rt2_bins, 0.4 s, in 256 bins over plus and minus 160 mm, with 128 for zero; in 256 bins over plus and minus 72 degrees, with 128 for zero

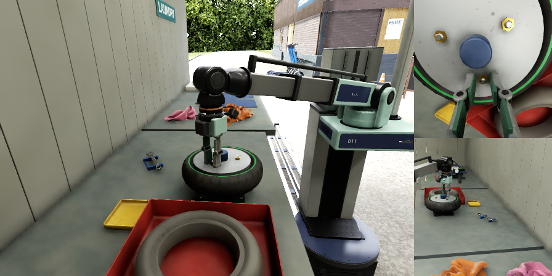R 522 -616 124, 0 0 -100, 60 80 0, 22. Base. Camera 1134 -547 429, -93 -13 -36, -12 99 -3

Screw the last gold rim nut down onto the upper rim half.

0 128 128 128 128 128 205 204 128 128 128
